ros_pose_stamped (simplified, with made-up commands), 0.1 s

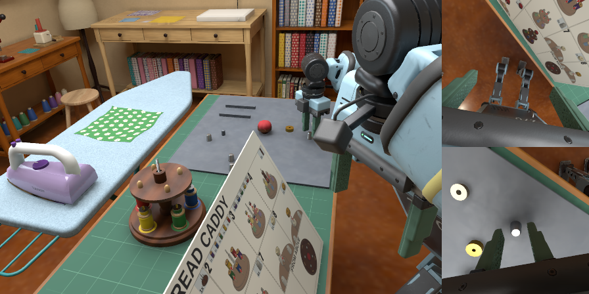R 53 -550 38, 0 0 -100, -11 99 0, 36. L 362 53 299, 0 0 -100, 0 -100 0, 110. Base. Camera 618 301 592, -25 -82 -52, -94 33 -7
right_pose: {position: {x: 0.0533, y: -0.5501, z: 0.0382}, orientation: {x: 0.054, y: -0.999, z: 0.001, w: 0.001}}
right_gripper: {position: 0.0362}
left_pose: {position: {x: 0.3619, y: 0.0534, z: 0.2990}, orientation: {x: 1.000, y: 0.001, z: 0.000, w: 0.000}}
left_gripper: {position: 0.1100}
base: {forward: 0.0000, left: 0.0000, turn_left: 0.000}

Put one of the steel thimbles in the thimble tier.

right_pose: {position: {x: 0.0533, y: -0.5501, z: 0.0272}, orientation: {x: 0.054, y: -0.999, z: 0.001, w: 0.000}}
base: {forward: -0.0001, left: 0.0000, turn_left: 0.000}
